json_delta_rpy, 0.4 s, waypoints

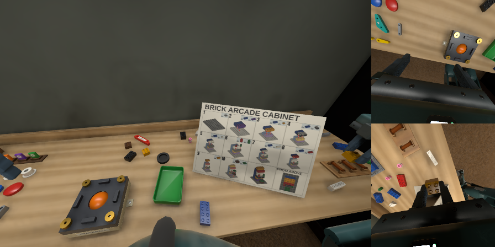R 302 -584 1031, 0 0 -100, -97 22 0, 30. L 320 399 1102, 1 -1 -100, 0 -100 1, 110. Base. Camera 115 -12 1349, 80 -11 -59, -14 -99 0

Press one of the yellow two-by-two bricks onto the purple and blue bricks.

{"right": {"position": {"x": 15.8, "y": -122.4, "z": -67.4}, "rotation": {"roll": -0.4, "pitch": -0.5, "yaw": -3.3}, "grip": 0.19}, "left": {"position": {"x": 0.2, "y": 0.0, "z": 0.1}}}
